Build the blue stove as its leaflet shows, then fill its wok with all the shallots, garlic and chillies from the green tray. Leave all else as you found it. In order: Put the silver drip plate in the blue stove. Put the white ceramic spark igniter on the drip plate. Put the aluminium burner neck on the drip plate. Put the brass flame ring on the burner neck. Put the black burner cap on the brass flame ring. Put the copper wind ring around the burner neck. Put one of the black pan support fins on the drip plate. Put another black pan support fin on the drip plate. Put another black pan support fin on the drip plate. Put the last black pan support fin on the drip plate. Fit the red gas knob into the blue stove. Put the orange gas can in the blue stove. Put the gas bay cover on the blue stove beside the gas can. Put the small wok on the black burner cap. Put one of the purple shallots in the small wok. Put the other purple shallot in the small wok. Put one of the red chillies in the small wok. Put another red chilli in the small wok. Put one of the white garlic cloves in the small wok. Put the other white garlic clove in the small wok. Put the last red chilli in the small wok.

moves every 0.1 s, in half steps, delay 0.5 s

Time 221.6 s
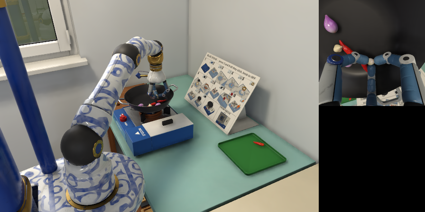C530 R492654537500600500563500577012t500484632i512507631m489505632e469574461

R499496497t500499500i501500500m500501500
Rt500498500i501501500m499501500
R500494500t500498500i502501500m498501500
R500472500t500498500i503502500m494503500
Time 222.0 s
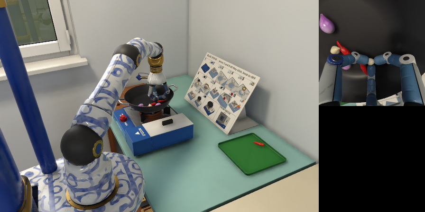C530 R492654537500600500563500577013t500484632i513507631m489505632e469573461

R503448499i502502501m495503500
R514422490501500498500t500497500i503502501m495504500
R535412478501498496500
R570436457502498494500
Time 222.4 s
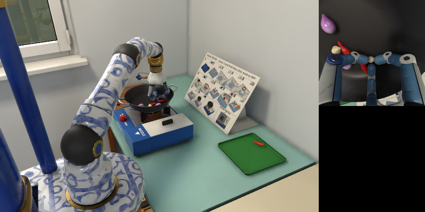C530 R492654537500600500563500577014t500483632i513507631m489506632e469573461

R601474440502496494500i501501500
R617498431503496492500
R617500431503496492500
R615500430503496492500
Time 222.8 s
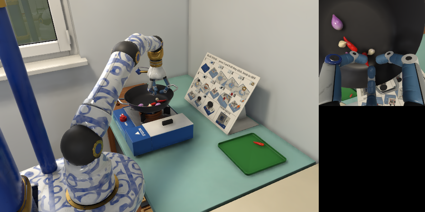C530 R493644537500600501563499578022t500481632i516509632m483509632e469569459

R617500431503496492500
R617500431503496492500
R615498430503496492500
R617504431505496493500
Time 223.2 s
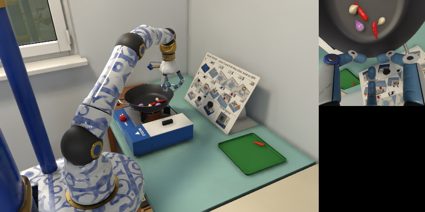C530 R512636525505600503561495579026t500479632i518510632m482511632e475561450

R615512430505496493500
R614522434503496491500
R610534434503496491500
R606552437503496491500
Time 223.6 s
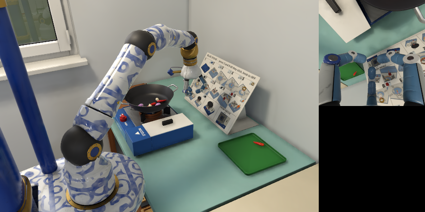C530 R536636511510599505558490581026t500479632i518510632m482511632e484558442

R604564439503496491500
R596576442503496491500
R589582446503496491500
R583584450503498491500
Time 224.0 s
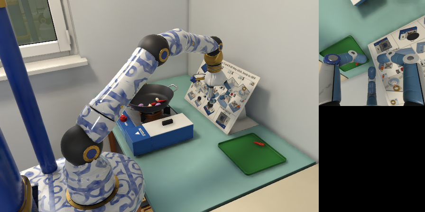C530 R564639494515598508555485582026t500479632i518510632m482511632e497563434

R575578456503498492500
R558560467503498492500
R539540480
R518520491
